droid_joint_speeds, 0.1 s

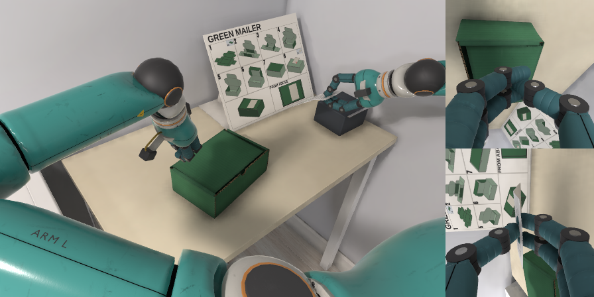R joints 103 80 -74 117 -129 42 56, 636 -156 183, 74 37 -56, -50 -24 -83, 0, tips 0 -7 144, 12 5 146, -12 5 146. L joints 107 95 -68 125 -90 69 98, 506 252 177, 41 -15 -90, 73 65 22, 0, tips 0 0 141, 12 3 143, -12 3 143. Torso joints 386. Base. Camera -22 301 617, 75 -19 -64, -24 -97 2

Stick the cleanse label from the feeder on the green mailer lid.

[0.18, -0.44, -0.08, 0.12, -0.26, 0.30, 0.34, 1.00, 0.000, 0.000, 0.000, 0.000, 0.000, 0.000, 0.000, 0.000, 0.000, 0.02, -0.13, -0.01, -0.17, -0.02, 0.03, -0.04, 1.00, 0.000, 0.000, 0.000, 0.000, 0.000, 0.000, 0.000, 0.000, 0.000, -0.002, 0.000, 0.000, 0.00]
